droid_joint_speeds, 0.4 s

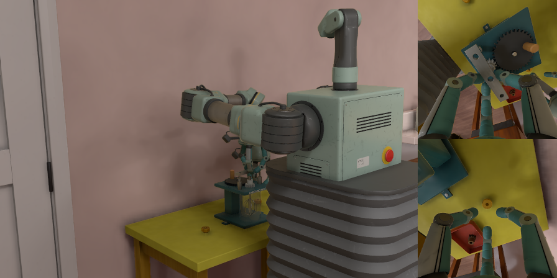R joints 89 32 -109 72 -109 85 -106, 594 -239 85, 0 0 -100, 52 -85 0, 39, tips 0 -28 146, 24 14 147, -23 13 146. L joints 95 0 -95 86 -117 102 53, 465 -86 188, 0 0 -100, 100 -1 0, 17, tips 0 24 147, 10 -9 145, -10 -9 144. Torso joints 397. Base. Camera -829 1146 661, 76 -62 -20, -63 -77 -3

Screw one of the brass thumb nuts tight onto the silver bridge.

[0.00, 0.00, 0.00, 0.00, 0.00, 0.00, 0.00, 0.73, 0.000, 0.000, 0.000, 0.000, 0.000, 0.000, 0.000, 0.000, 0.000, 0.00, 0.01, 0.00, 0.00, 0.00, 0.00, -0.01, 0.98, 0.000, 0.000, 0.000, 0.000, 0.000, 0.000, 0.000, 0.000, 0.000, 0.000, 0.000, 0.000, 0.000]
